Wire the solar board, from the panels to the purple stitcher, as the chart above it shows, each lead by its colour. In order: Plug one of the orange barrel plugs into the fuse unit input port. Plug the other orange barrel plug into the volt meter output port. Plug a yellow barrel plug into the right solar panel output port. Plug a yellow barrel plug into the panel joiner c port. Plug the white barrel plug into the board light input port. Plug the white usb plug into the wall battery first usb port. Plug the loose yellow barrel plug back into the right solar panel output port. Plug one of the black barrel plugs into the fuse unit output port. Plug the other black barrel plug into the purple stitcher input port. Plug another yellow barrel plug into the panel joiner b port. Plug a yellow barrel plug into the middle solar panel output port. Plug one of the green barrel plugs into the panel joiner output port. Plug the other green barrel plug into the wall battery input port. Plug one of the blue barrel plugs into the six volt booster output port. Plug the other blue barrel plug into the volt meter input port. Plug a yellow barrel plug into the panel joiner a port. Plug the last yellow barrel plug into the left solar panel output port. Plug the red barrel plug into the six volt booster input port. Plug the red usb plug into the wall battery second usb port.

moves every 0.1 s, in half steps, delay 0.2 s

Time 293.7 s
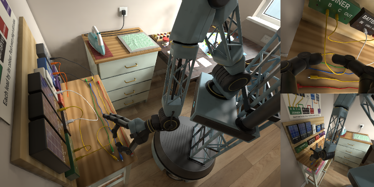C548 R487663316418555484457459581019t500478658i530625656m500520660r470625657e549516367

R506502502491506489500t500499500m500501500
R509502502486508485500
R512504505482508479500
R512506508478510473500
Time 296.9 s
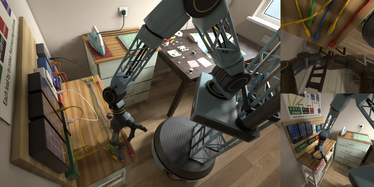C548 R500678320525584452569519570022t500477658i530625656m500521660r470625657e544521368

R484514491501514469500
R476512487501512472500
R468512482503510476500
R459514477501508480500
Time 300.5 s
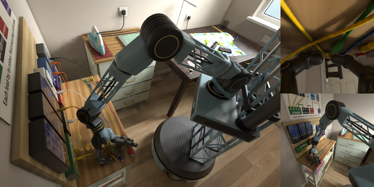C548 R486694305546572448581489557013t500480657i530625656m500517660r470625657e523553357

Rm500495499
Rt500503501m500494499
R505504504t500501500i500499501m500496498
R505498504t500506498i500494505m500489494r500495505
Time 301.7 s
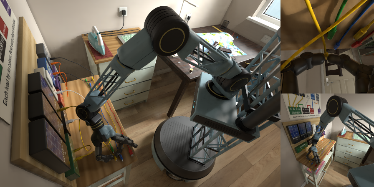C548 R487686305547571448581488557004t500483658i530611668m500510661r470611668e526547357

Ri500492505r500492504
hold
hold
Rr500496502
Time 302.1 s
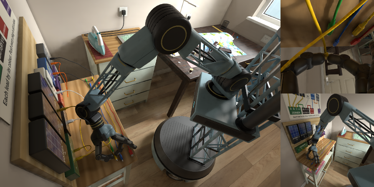C548 R487684305547571448581488557004t500483658i530600674m500510661r470600674e527546358

hold
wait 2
Ri500510494r500513493
Ri500513492
Ri500513492r500513493
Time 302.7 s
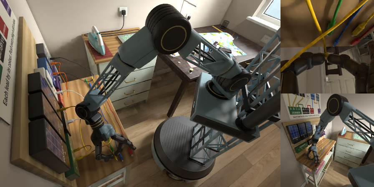C548 R487684305547571448581488557004t500483658i530599675m500510661r470596676e527546358

Ri500512492r500512492
Ri500511491r500512491
Rr500510492
Ri500504496r500510492
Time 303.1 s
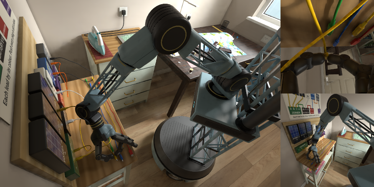C548 R487684305547571448581488557004t500483658i530616665m500510661r470613666e527546358

Rr500508493
hold
hold
R502498504500500503500
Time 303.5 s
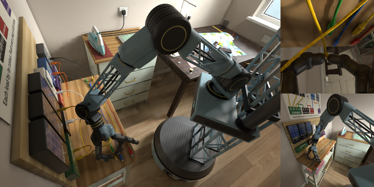C548 R487684305547571448581488557004t500483658i530616664m500510661r470624658e527546358

R503496505505502507500
R506490505508506512500
R510484506511508518500
R512480511514510523500
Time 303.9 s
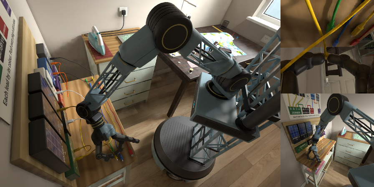C548 R487684306544574449582489556004t500483658i530616664m500510661r470627655e530542357

R514478512516512527500e558426500
R517478514519514530500e562424511
R517476517518514531500e562426520
R517476514516514530500e561432518
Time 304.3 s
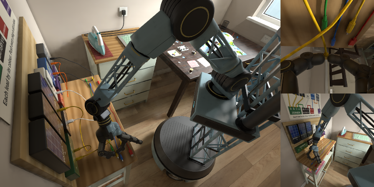C548 R489681308529584453587498549004t500483658i530616664m500510660r470627655e538531357

R515476513516516530500e562440511
R515476513515516532500e562444509
R515476513514516533500e557450507
R511476512512518532500e552458511
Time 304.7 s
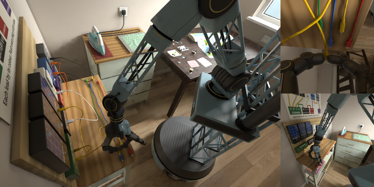C548 R492676311504592462591513539004t500482658i530616664m500510660r470627655e551516361

R506476511509520532500e542466516
R502476510506520532500e528474529
R498476509505518531500e510484546
R494474510505518531500e500492548
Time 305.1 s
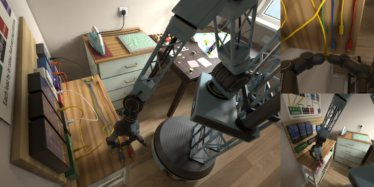C548 R493670314473592471590535528004t500482658i530616664m500510660r470627655e562506366

R491472508504520532500e498496533
R492472506504520532500e498500514
R490474505504520532500e498502496
R491472508502522531500
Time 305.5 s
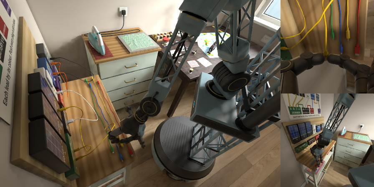C548 R492665316452585479584552518004t500482658i530616664m500510660r470627655e563505373

R489470506499522531500
R488468508496522531500
R486468509495522530500
R485464511493522529500e498506469
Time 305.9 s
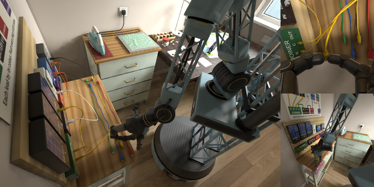C548 R489657318429570490569572505004t500482658i530616664m500510660r470627655e562505371

R482460511491522529500e501506469
R482456511488524526500
R480456514485526524500
R477450514480526520500
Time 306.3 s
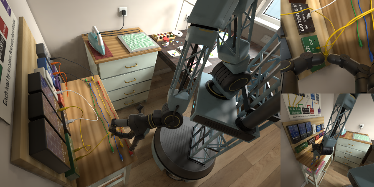C548 R485648321415553498553584490004t500482658i530616664m500510660r470627655e563506366

R473450513478524516500
R468452512478524510500
R462460510475524505500
R452472506473524500500
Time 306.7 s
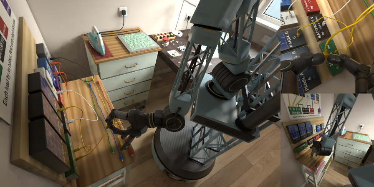C548 R480638324410542506539587471004t500482658i530616664m500510660r470627655e564505366

R444482504473524498500
R437492496476520495500
R437498490478516494500
R440502487484512494500
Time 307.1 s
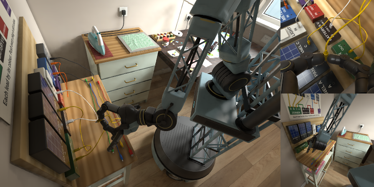C548 R469632325412544515530578445004t500482658i530616664m500510660r470627655e564505369

R445502484490508496500
R455498482494504498500
R465500483
R476498487
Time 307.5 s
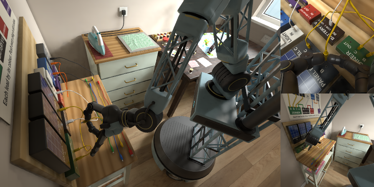C548 R456632322415549517527571435004t500482658i530616664m500510660r470627655e558509369

R487498491
hold
R499500502
hold
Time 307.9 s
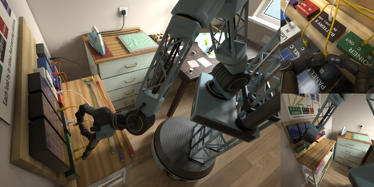C548 R452632320415550517528570435004t500482658i530616664m500510660r470627655e556510368

hold
hold
hold
hold
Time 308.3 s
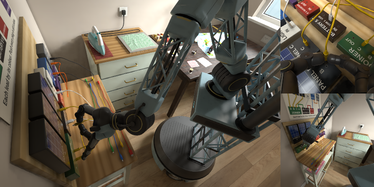C548 R451632320415549517528571435004t500482658i530616664m500510660r470627655e556510368

hold
hold
R498496496501502496500
R492494491502506489500
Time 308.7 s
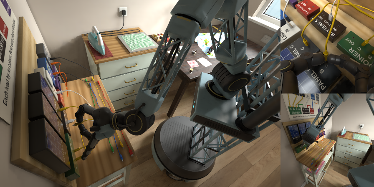C548 R451632320415549517528571435004t500482658i530616664m500510660r470627655e556510368

R486490485504510480500
R482490481507514474500
R480486477507514474500
R481488476507514474500
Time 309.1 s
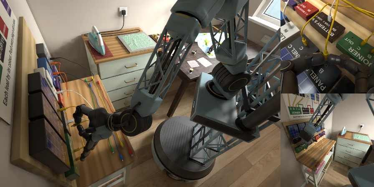C548 R450631318420556521531569435004t500482658i530616664m500510660r470627655e556510367

R485492481504510480500
R485496487502506489500
R487498494
R488498492
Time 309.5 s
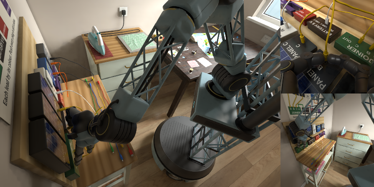C548 R446629314435569532538566435004t500482658i530616664m500510660r470627655e551515364

R491498495
R493498496
hold
hold
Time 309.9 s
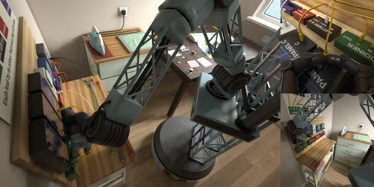C548 R444629313435569532538566435004t500482658i530616664m500510660r470627655e550516364

hold
hold
hold
R497500500
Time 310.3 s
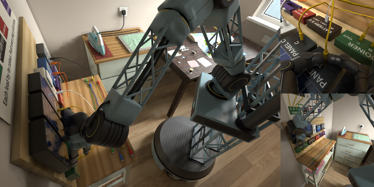C548 R444629312435569532538566435004t500482658i530616664m500510660r470627655e550516364

hold
hold
hold
hold
Ri500505496m500490494
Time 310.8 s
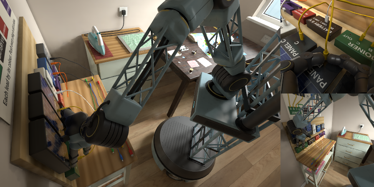C548 R444629312435569532538566435004t500482658i530616664m500510660r470627655e550516364

R500500500t500503498i500502498m500495497
R502500501t500499500i500499500m500499500
R500502503497496503500i500498501m500501500
R500502506495494506500t500499500i500496503
R499502507492488512500t500498500i500498502m500502500
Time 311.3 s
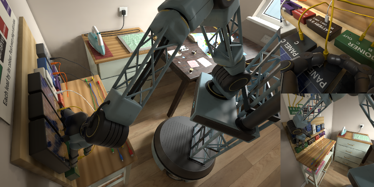C548 R444629312435569532538566435004t500482658i530617663m500510660r470627655e550516364

R499506507490482518500t500497500i500499501m500504500
R501508508489480522500t500494500i500503498m500509500r500499501e516482522
R503508508489482519500t500496500i500507494m500510500
R502506507491486513500t500498500i500508493m500506500
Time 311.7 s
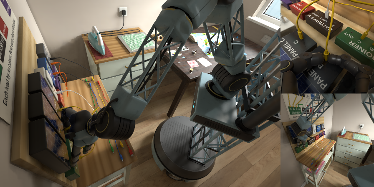C548 R443630313425563521537566434010t500480658i530615665m500513660r470627655e553513367

R502504504494488510500t500501500r500499501
Ri500504496
hold
hold
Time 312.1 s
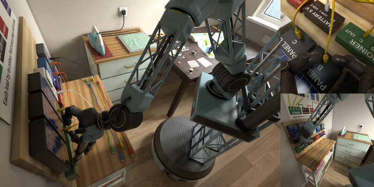C548 R443631314418557511537566434020t500477658i530622659m500520660r470626656e554511370

hold
Rt500502500i500501500m500498500
R500500500t500505500m500495500
Rm500495500
Rt500499500m500495500
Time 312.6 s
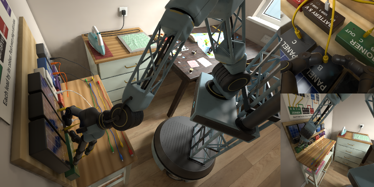C548 R443631314418556510537566434018t500478658i530625656m500520660r470625656e554511370

Rt500498500m500495500
Rm500495500
Rt500500499m500499499
Rt500505497i500498502m500493495r500497503
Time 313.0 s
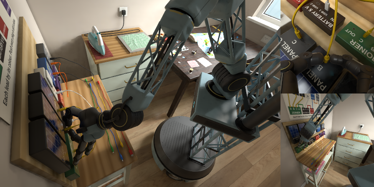C548 R443631314418556510537566434011t500480658i530625657m500513661r470625656e554511370

Rt500511494i500495505m500486490r500493506
Rt500514493i500491508m500480488r500493506
Ri500491507m500482489r500492506
Ri500492506m500481489r500492506
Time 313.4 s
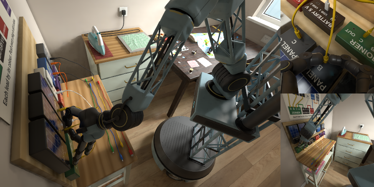C548 R443631314418556510537566434007t500481657i530623659m500511659r470623659e554511370

Rt500512494i500507494r500508493
hold
hold
Ri500506495
